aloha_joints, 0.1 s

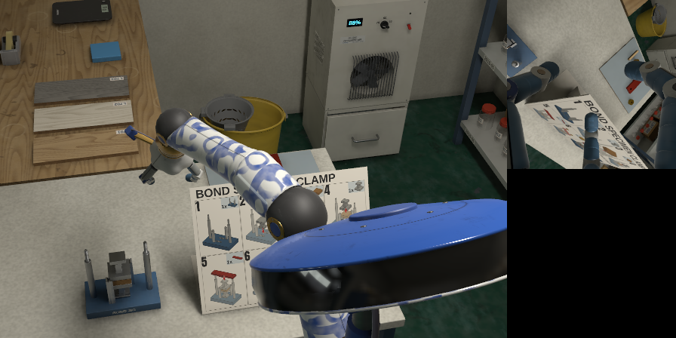R joints 5 20 4 79 -20 52 98, 658 -76 340, 50 -25 -83, -8 -97 24, 79, tips 0 -47 147, 41 24 147, -41 24 147. Torso joints 548. Base. Camera -369 606 1362, 57 -51 -64, -66 -75 2
[0.084, 0.346, 0.076, 1.379, -0.342, 0.902, 1.708, 0.55, 0.000, -0.047, 0.147, 0.041, 0.024, 0.147, -0.041, 0.024, 0.147, 0.548, 0.000, 0.000, 0.000]

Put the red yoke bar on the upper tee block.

[0.086, 0.344, 0.075, 1.381, -0.340, 0.901, 1.706, 0.56, 0.000, -0.047, 0.147, 0.042, 0.024, 0.147, -0.041, 0.024, 0.147, 0.548, -0.001, -0.002, 0.001]
